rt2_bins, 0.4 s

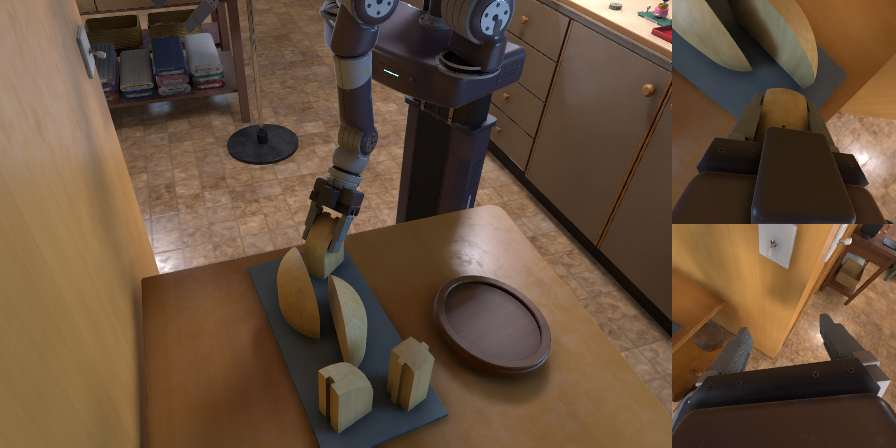R 416 -372 408, 83 4 -55, 26 -91 32, 94. L 406 161 89, 53 15 -83, 28 -96 0, 57. Base. Camera 878 796 816, -47 -59 -65, -78 62 1

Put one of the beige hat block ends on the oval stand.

0 128 128 128 128 128 128 0 110 177 161 128 127 171 157 128 128 128
